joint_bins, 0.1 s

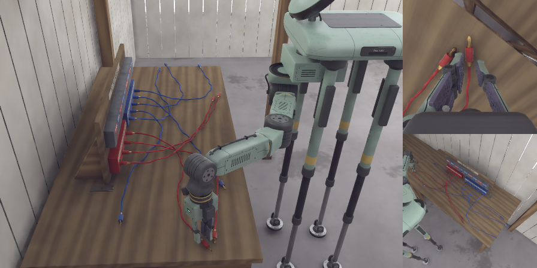R joints -79 97 88 43 -90 -96 -87, 588 595 35, -3 4 -100, 84 55 0, 22. Torso joints 577. Base. Camera 644 1397 938, -5 -83 -56, -100 5 1

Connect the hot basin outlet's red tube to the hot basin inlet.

128 127 128 129 129 129 128 46 128 128 128 128
